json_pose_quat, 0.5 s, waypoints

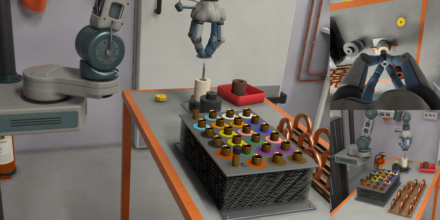R 559 6 210, 0 0 -100, 80 60 0, 15, tips 0 -18 158, 18 0 157, 0 16 156, -17 0 157. Base. Camera 44 -1222 531, 28 88 -38, 96 -28 6
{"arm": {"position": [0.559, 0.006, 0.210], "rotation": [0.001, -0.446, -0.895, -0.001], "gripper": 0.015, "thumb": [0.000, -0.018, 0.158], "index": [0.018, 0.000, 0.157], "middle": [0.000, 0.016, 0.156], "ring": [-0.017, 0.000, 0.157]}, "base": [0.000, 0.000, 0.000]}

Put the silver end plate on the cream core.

{"arm": {"position": [0.560, 0.001, 0.199], "rotation": [0.001, -0.480, -0.877, 0.000], "gripper": 0.001, "thumb": [0.000, -0.005, 0.152], "index": [-0.001, -0.001, 0.147], "middle": [-0.001, 0.001, 0.148], "ring": [-0.001, -0.001, 0.148]}}
